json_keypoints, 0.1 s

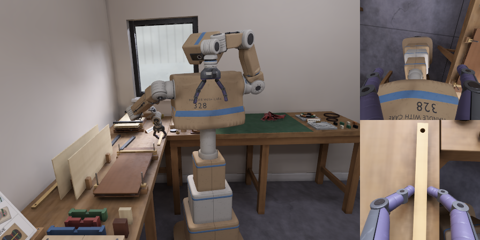R -455 -294 16, -47 7 -88, 16 99 -1, 21, tips 0 -17 146, 0 20 147. L 278 -51 466, 0 0 -100, 0 -100 0, 126, tips 0 75 146, 0 -74 147. Base. Camera 1305 -304 688, -95 10 -29, 11 99 -5
{"right": {"points": [-398.8, -303.0, 122.0, -458.2, -314.4, 16.5, -451.6, -274.3, 16.2], "thumb": [0.0, -17.4, 146.3], "index": [0.0, 19.9, 146.6]}, "left": {"points": [278.3, -50.9, 585.8, 278.1, -123.7, 465.7, 278.0, 22.4, 465.9], "thumb": [0.0, 74.6, 146.0], "index": [0.0, -74.1, 146.5]}, "base": [0.0, 0.0, 0.000]}

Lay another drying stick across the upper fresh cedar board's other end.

{"right": {"points": [-398.6, -302.9, 120.9, -456.9, -307.9, 15.2, -452.3, -280.4, 15.0], "thumb": [0.0, -10.8, 144.3], "index": [0.0, 10.1, 143.6]}, "left": {"points": [278.1, -51.0, 585.8, 277.9, -123.8, 465.6, 277.9, 22.3, 466.0]}, "base": [0.1, 0.0, 0.000]}
